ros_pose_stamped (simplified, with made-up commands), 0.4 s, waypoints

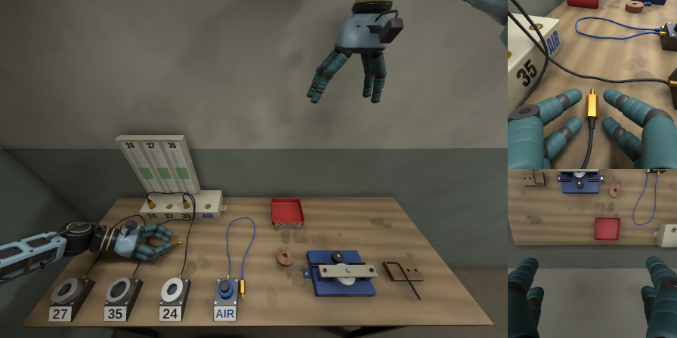R 532 -203 457, 0 0 -100, 0 100 0, 112, tips 19 -66 131, 19 66 131, -19 66 131, -19 -66 131. L 403 287 28, 20 -81 -56, -97 -24 0, 22, tips 18 19 131, 19 -19 131, -19 -19 131, -19 19 131. Base. Camera 138 1 579, 75 -1 -66, -1 -100 0
right_pose: {position: {x: 0.5318, y: -0.2029, z: 0.4573}, orientation: {x: 0.000, y: -1.000, z: 0.001, w: 0.001}}
right_gripper: {position: 0.1117}
right_thumb: {thumb_x: 0.0186, thumb_y: -0.0658, thumb_z: 0.1312}
right_index: {index_x: 0.0186, index_y: 0.0657, index_z: 0.1312}
right_middle: {middle_x: -0.0186, middle_y: 0.0657, middle_z: 0.1312}
right_ring: {ring_x: -0.0186, ring_y: -0.0657, ring_z: 0.1312}
left_pose: {position: {x: 0.4031, y: 0.2866, z: 0.0285}, orientation: {x: 0.694, y: -0.544, z: 0.371, w: 0.291}}
left_gripper: {position: 0.0221}
left_thumb: {thumb_x: 0.0185, thumb_y: 0.0192, thumb_z: 0.1307}
left_index: {index_x: 0.0186, index_y: -0.0191, index_z: 0.1306}
left_middle: {middle_x: -0.0186, middle_y: -0.0193, middle_z: 0.1311}
left_ring: {ring_x: -0.0186, ring_y: 0.0192, ring_z: 0.1312}
base: {forward: 0.0000, left: 0.0000, turn_left: 0.000}

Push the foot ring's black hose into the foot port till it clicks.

right_pose: {position: {x: 0.5321, y: -0.2028, z: 0.4571}, orientation: {x: 0.000, y: -1.000, z: 0.000, w: 0.001}}
left_pose: {position: {x: 0.4033, y: 0.2865, z: 0.0284}, orientation: {x: 0.694, y: -0.544, z: 0.371, w: 0.291}}
left_gripper: {position: 0.0108}
left_thumb: {thumb_x: 0.0185, thumb_y: 0.0121, thumb_z: 0.1312}
left_index: {index_x: 0.0186, index_y: -0.0132, index_z: 0.1310}
left_middle: {middle_x: -0.0186, middle_y: -0.0124, middle_z: 0.1311}
left_ring: {ring_x: -0.0186, ring_y: 0.0124, ring_z: 0.1312}
